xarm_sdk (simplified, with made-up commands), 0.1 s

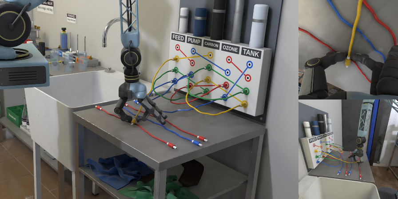R 547 70 859, 9 0 -100, 84 -53 7, 15, tips 0 -20 157, 30 123 159, 0 18 160, -30 125 157. Base. Camera -33 -1335 1436, 40 87 -30, 91 -40 5
arm.set_servo_cartesian([546.9, 69.8, 859.1, 175.7, -2.9, 57.9])
arm.set_gripper_position(84)
arm.move_thumb(0.0, -19.9, 157.4)
arm.move_index(30.3, 122.8, 158.8)
arm.move_middle(0.0, 18.4, 160.1)
arm.move_ring(-30.3, 124.6, 156.8)
base.move(0.0, 0.0, 0.0)

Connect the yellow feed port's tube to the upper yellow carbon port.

arm.set_servo_cartesian([547.2, 69.7, 857.1, 175.7, -2.9, 57.9])
arm.set_gripper_position(87)
arm.move_thumb(0.0, -20.5, 158.3)
arm.move_index(30.3, 125.3, 156.4)
arm.move_middle(0.0, 18.4, 160.3)
arm.move_ring(-30.3, 125.1, 156.7)
base.move(0.2, 0.0, 0.0)
